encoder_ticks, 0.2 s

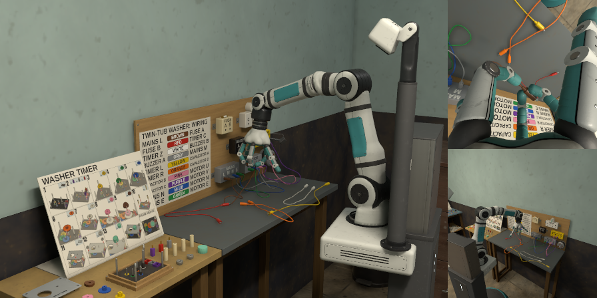R joints 20 8 102 11 68 -83, 535 -130 172, 9 15 -98, 51 84 17, 20, tips 0 -17 133, 111 -36 131, 12 14 133, -11 14 133, -113 -37 129. Torso joints 528. Base. Camera -268 1811 721, 42 -88 -22, -90 -43 0
2279,2137,3208,2168,2827,1105,20,0,-17,133,111,-36,131,12,14,133,-11,14,133,-113,-37,129,528,0,0,2048

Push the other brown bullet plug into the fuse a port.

2327,2146,3174,2226,2813,1210,5,0,-18,133,114,-37,128,3,11,129,-3,12,129,-112,-36,129,528,0,0,2048
